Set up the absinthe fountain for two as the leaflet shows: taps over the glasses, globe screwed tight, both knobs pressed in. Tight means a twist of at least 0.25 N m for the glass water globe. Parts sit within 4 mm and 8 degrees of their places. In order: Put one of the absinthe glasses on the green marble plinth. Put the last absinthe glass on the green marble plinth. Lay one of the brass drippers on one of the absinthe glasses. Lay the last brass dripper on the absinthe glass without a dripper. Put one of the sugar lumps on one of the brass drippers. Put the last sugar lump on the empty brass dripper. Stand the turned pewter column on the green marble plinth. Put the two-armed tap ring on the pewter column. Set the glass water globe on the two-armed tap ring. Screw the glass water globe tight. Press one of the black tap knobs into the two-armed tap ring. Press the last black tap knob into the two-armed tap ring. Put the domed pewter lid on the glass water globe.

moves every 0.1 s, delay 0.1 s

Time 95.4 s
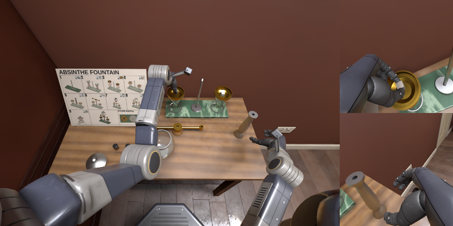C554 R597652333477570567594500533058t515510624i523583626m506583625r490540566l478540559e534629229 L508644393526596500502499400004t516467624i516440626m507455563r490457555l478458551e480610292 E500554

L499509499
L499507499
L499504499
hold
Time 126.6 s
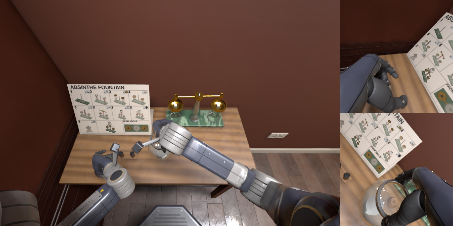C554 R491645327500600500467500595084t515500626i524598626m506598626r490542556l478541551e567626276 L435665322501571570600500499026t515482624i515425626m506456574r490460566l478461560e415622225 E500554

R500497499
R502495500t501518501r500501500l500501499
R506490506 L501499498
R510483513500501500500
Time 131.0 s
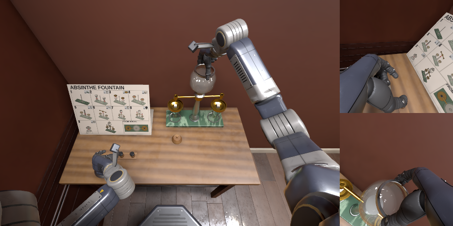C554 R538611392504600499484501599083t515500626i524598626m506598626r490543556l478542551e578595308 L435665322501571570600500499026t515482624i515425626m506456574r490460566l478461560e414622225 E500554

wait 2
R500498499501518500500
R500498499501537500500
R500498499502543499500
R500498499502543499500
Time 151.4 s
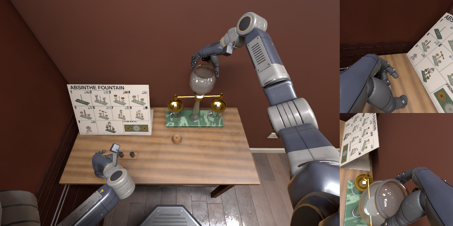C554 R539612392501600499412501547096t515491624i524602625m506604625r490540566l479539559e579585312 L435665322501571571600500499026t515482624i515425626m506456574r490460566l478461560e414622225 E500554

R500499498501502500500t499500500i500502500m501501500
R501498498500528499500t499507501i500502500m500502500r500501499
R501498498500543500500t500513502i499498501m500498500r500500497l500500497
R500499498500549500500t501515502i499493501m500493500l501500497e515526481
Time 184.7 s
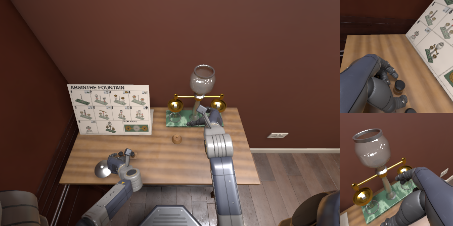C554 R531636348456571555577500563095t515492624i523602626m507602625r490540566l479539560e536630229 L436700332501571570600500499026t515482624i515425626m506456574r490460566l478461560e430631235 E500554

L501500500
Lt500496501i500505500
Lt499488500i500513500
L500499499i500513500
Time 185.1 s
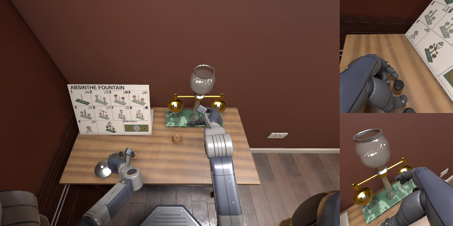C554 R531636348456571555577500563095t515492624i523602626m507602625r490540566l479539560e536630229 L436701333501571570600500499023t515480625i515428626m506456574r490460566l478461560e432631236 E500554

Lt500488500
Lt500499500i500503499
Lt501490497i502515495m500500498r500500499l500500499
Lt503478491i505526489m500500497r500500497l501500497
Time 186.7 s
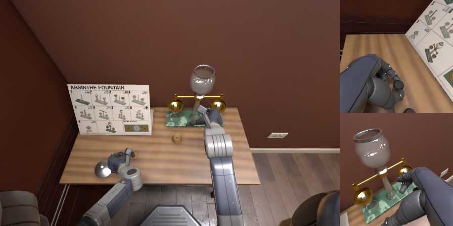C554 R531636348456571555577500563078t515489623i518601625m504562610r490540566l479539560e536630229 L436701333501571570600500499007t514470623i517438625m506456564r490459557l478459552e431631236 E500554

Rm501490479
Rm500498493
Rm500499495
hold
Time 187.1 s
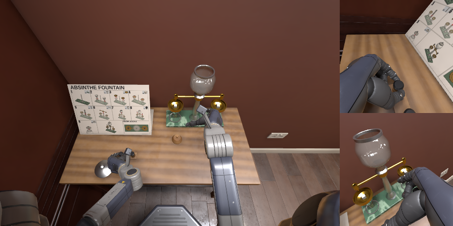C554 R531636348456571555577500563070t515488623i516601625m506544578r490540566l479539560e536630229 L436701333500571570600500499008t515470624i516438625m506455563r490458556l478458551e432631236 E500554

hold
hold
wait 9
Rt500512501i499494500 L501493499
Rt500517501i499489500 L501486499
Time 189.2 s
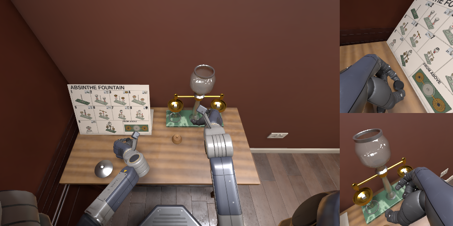C554 R531636348456571555577500563030t515516624i515578625m506543575r490540566l479539560e536630229 L450679345510572569599500485008t516470624i515438625m506455563r490458556l478458551e435632238 E500554

Ri500495500m500500499 L535473529501511500500
Rt501508499i501489499m501500497r500500498l500501498 L535473529500511500500
Rt500503500i500496500m501500500r500500499l501500500 L535473529500510500500
Rt500499500i500502500m500500501r500500501 L535473530501510500500
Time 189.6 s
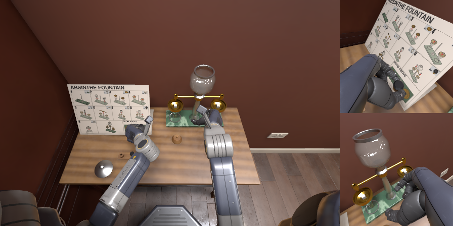C554 R531636348456571555577500563024t515519624i515573625m506543573r490540566l479539559e536630229 L467668358522571567595500469008t516470624i515438625m506455563r490458556l478458551e447634246 E500554

Rl500500501 L535474530501510500500e533496522
Ri500504500r500500501 L535474529500510500500
L536474528500510500500
L534473529501510500500
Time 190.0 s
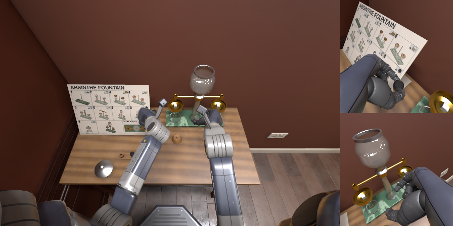C554 R531636348456571555577500563026t515519624i515575625m506543574r490540566l479539560e536629229 L483656372532571562589500455008t516470624i515438625m506455563r490458556l478458551e461632255 E500554

L535473530501510500500
L535474529500510500500
L534477528500510500500
L530482526500509500500
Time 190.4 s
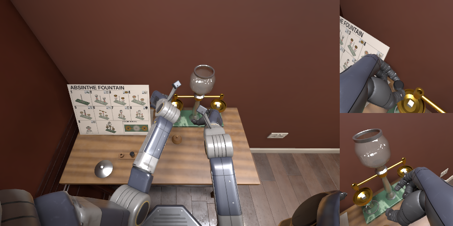C554 R531636347456571555577500563026t515518624i515576625m506543574r490540566l478539560e536629229 L499645385541571557581500442008t516470624i515438625m506455563r490458556l478458551e473626268 E500554

L518495515501506500500
L506508504
L500508498
hold
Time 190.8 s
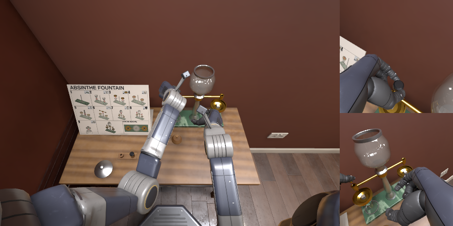C554 R531636347455571555577500563026t515518624i515576625m506543574r490540566l478539560e536629228 L508643392545571553576501434008t516470624i515438625m506455563r490458556l478458551e478622274 E500554

Lt503469487r499499499
hold
hold
hold
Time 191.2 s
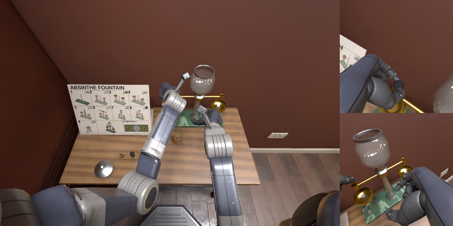C554 R531636347455571555577500563026t515518624i515576625m506543574r490540566l478539560e536629229 L508643392546571554576501435008t515470624i515438625m506455563r490457556l478458551e478622274 E500554

hold
R499499499
hold
R500500499
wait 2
L499500499499500500500
L499501499
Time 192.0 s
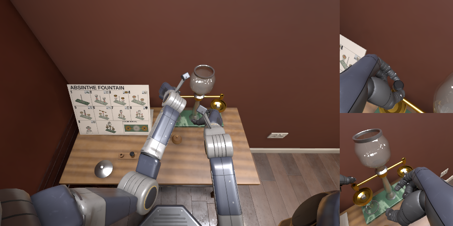C554 R531636348455571555577500563026t515518624i515576625m506543574r490540566l478539560e536630229 L508643392545571554576501435008t515470624i515438625m506455563r490457556l478458551e478622274 E500554

L500502500498500500500
L500503500497500500500
L499503500
L499504499498500501500
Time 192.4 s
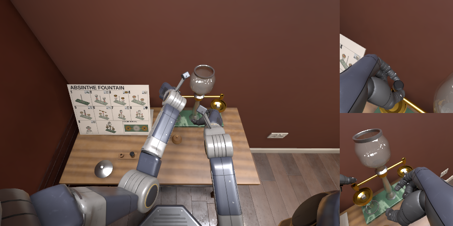C554 R531636348455571555577500563026t515518624i515576625m506543574r490540566l478539560e536629229 L508644393546573551576499435008t515470624i515438625m506455563r490457556l478458551e478621276 E500554

L500504499
L500504499
L500504499
L499505498
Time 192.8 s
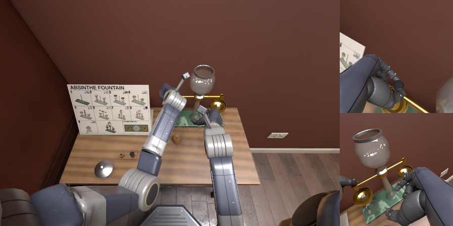C554 R531636348455571555577500563026t515518624i515576625m506543574r490540566l478539560e536629229 L508647393545574550576498435008t515470624i515438625m506455563r490457556l478458551e478621276 E500554

L499504498
L500504499
L500504499
L500505499
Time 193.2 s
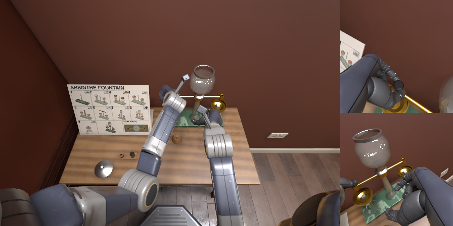C554 R531636348455571555577500563026t515518624i515576625m506543574r490540566l478539560e536630229 L508649393545574550576498435008t515470624i515438625m506455563r490457556l478458551e478621276 E500554

L500506499
L500507499
hold
hold
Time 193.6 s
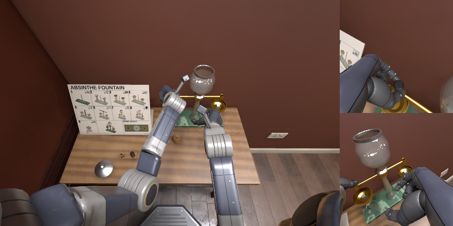C554 R531636348456571555577500563026t515518624i515576625m506543574r490540566l478539560e536630230 L508649393545573551576499435008t516470624i515438625m506455563r490457556l478458551e478621277 E500554

L500502499
L500498499
L500498499
hold
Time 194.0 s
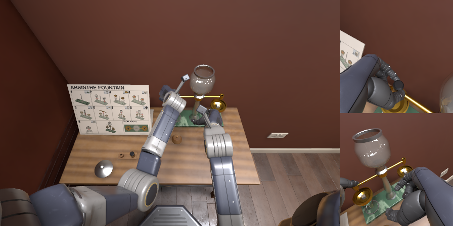C554 R531636348455571555577500563026t515518624i515576625m506543574r490540566l478539560e536630229 L508649393545574550576498435008t515470624i515438625m506455563r490457556l478458551e478621276 E500554

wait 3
Lt503476492i505525490
Lt501492498i502509498
Lt500501500i500499500
Lt500502500i500498500
Lt500503500i500497500
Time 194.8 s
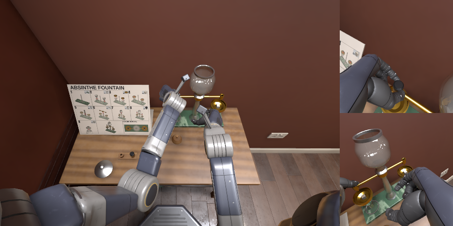C554 R531636348455571555577500563026t515518624i515576625m506543574r490540566l478539560e536629229 L508649393545574550576498435010t515471624i515437626m506455563r490457556l478458551e478621276 E500554

Lt500504500i500497500
Lt501509500i500490499m500502503r500502504l500501504
Lt501507500m500501507r500501504l500501503
Li500494500m500499507r500502507l501502506
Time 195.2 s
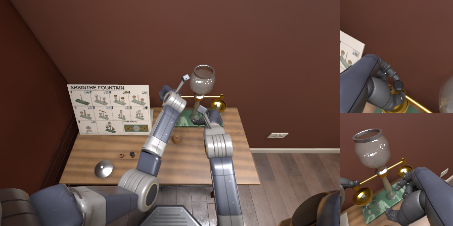C554 R531636348455571555577500563026t515518624i515576625m506543574r490540566l478539560e536629229 L508649393545574550576498435017t515476624i515432626m506456564r490458556l478459551e478621276 E500554

Lm500500506l501500503
Lm500500505r500500504l500500503
Lr500500502l500500502
Lr500500502
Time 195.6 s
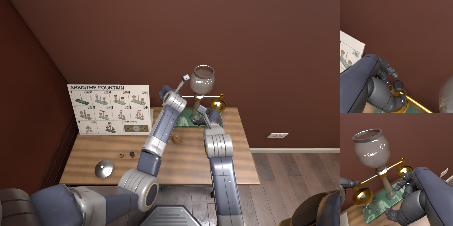C554 R531636348455571555577500563026t515518624i515576625m506543574r490540566l478539560e536629229 L508649393545574550576498435025t515481624i515425626m506456572r490460563l478460557e478621276 E500554

hold
Lr500500502l501500501
L499498498r500500501
L496493495
L491488490l500501501
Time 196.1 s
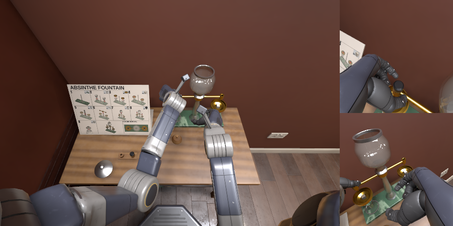C554 R531636348455571555577500563026t515518624i515576625m506543574r490540566l478539560e536629229 L508648392545574550576498435025t515481624i515425626m506456574r490460566l479460559e478621276 E500554

L484484482500499500500
R498500498 L477485475500497500500
R492505497500497500500 L470498469500495500500
R484512496500493500500 L465512466500493500500
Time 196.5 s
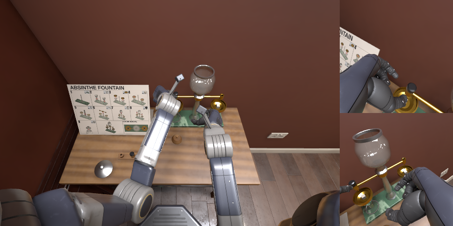C554 R530636347455571554577500564026t515518624i515576625m506543574r490540566l478539560e536629229 L500642384543574551578498437025t516481624i515425626m506456574r490460566l478461560e474625270 E500554

R474521495500488500500 L463519464500492500500
R465528494501484501500 L463520464501491500500
R462530493501483501500 L464520464501491500500
R463530493500483501500 L464520464500492500500
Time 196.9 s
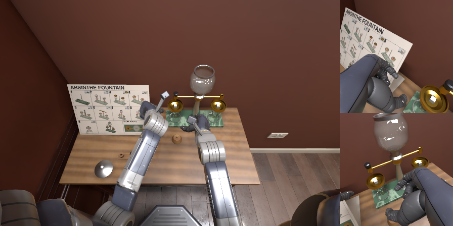C554 R517647345445570544563500578026t515518624i515576625m506543574r490540566l478539560e536628225 L484650369536574557585499447025t516481624i515425626m506456574r490460566l478461560e461632256 E500554

R464530493500483501500 L464519464500492500500
R463530493500483500500 L465519465501491500500
R462530493501483500500 L465519465501491500500
R462530494501483501500 L465520464500492500500
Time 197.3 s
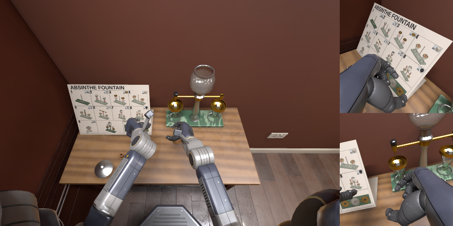C554 R500660342435570528540500592026t515518624i515576625m506543574r490540566l478539560e542630227 L467659354529573562591499459025t516481624i515425626m506456574r490460566l478461560e443633243 E500554

R463530494500483501500 L465520464500492500500e459489478
R462530493500483501500 L465519465500492500500e462487480
R461530493500483501500 L464519465501491500500e467485480
R462530493500483501500 L465519465501491500500e471483479
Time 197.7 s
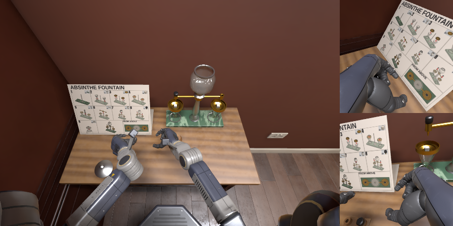C554 R483674339428569511515500599026t515518624i515576625m506543574r490540566l478539560e552633237 L451668338521572566596499471025t516481624i515425626m506456574r490460566l478461560e425628233 E500554

R462530493500483501500 L465519465500492500500e475483480
R463529494500483501500 L465519464500492501500e479483480
R471522495500487500500 L465519464500491501500e483482481
R481515497501491500500 L465519465500491500500e486482482
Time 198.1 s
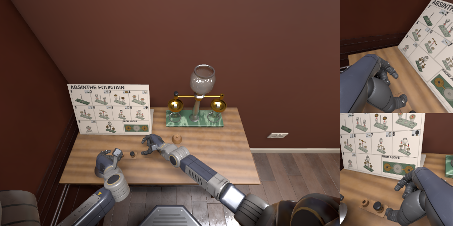C554 R466687336427568492490500599026t515518624i515576625m506543574r490540566l478539560e561632259 L434676323512572569599500483025t516481624i515425626m506456574r490460566l478461560e413621224 E500554

R490508497 L465519465501492500500e495485477
R499502499500499500500 L467518465501492500500e508489470
L474514471500493500500e515492473
L482510480500495500500e513495482
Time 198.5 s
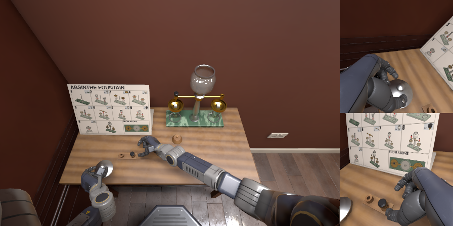C554 R463691336428568488484500599026t515518624i515576625m506543574r490540566l478539560e562630270 L419685308503571570600500496025t516481624i515425626m506456574r490460566l478461560e412614213 E500554

L491506490e507498491
L498501497
R500499500
hold
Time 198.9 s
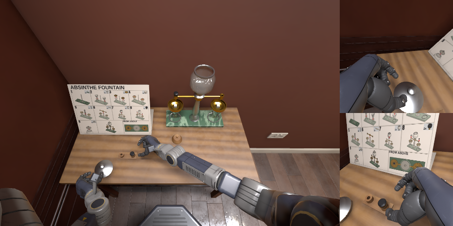C554 R462690336428568488484500599026t515518624i515576625m506543574r490540566l478539560e562629271 L415687304501571570600500499025t516481624i515425626m506456574r490460566l478461560e415612208 E500554

hold
hold
R501499498
L502499500
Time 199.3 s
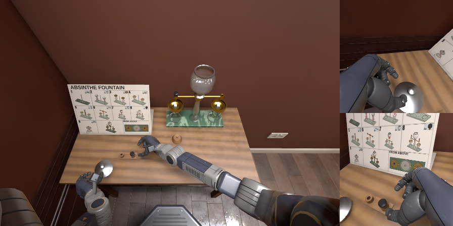C554 R462690336428568488484500599026t515518624i515576625m506543574r490540566l478539560e562630271 L415687304501571570600500499025t516481624i515425626m506456574r490460566l478461560e415612208 E500554

R501499499
hold
hold
R497504498
R492509497
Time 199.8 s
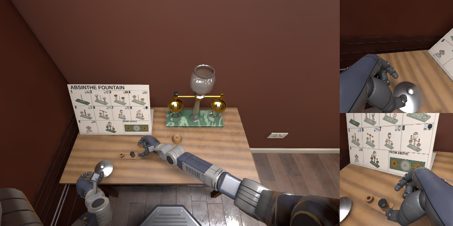C554 R462690336428568488484500599026t515518624i515576625m506543574r490540566l478539560e562630270 L415687305501571570600500499025t516481624i515425626m506456574r490460566l478461560e415613208 E500554

R487513496
R484516496
R484515496
R487512497
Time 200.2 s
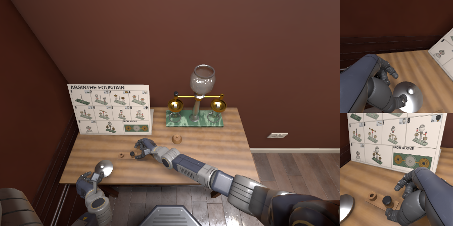C554 R457696334428568488484500599026t515518624i515576625m506543574r490540566l478539560e556629274 L415687305501571570600500499025t516481624i515425626m506456574r490460566l478461560e415613208 E500554

R492508498
R496505498
R499502499
hold
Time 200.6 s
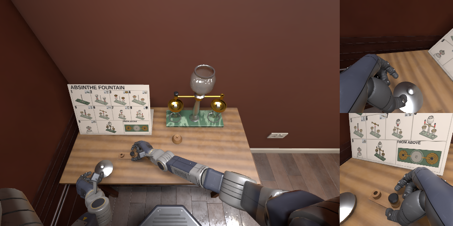C554 R452700334428568488484500599026t515518624i515576625m506543574r490540566l478539560e550628276 L415687305501571570600500499025t516481624i515425626m506456574r490460566l478461560e415613208 E500554

R501499499
Rt500505500i500496500
Rt500513500i500488500
hold
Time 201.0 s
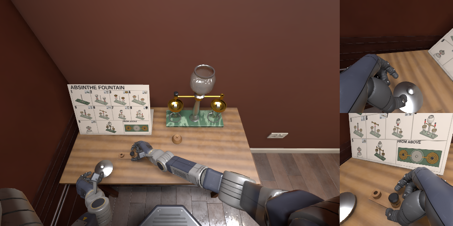C554 R452700334428568488484500599025t515519624i515575625m506543574r490540566l478539560e550628276 L415687305501571570600500499025t516481624i515425626m506456574r490460566l478461560e415613208 E500554

Rt500511500i500488500
Rt500502499i500496499
Rt501513496i502485495m500500498r500500498l501500498
Rt503525490i505474489m500500497r500500497
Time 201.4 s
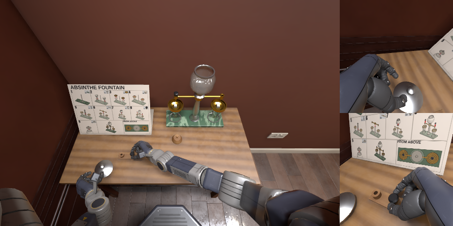C554 R452700334428568488484500599009t515530625i515565626m506543574r490540566l478539560e550628276 L415687305501571570600500499025t516481624i515425626m506456574r490460566l478461560e415613208 E500554

Rt504531487i506470486m500500497r500500497l501500497
Rm500500497r500500497
Rt505531487i501469485m500500497r500500497l501500497
Rm500500497r500500497
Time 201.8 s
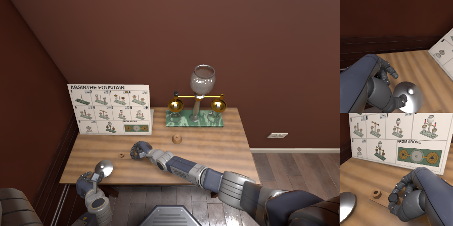C554 R452700334428568488484500599007t514531624i516563625m506543571r490540563l479539557e550628276 L415687305501571570600500499025t516481624i515425626m506456574r490460566l478461560e415613208 E500554

Ri505470486m500500497r500500497l500500498
Ri504470486m500500497r500500497l500500498
hold
Rm500500497r500501498l500501498
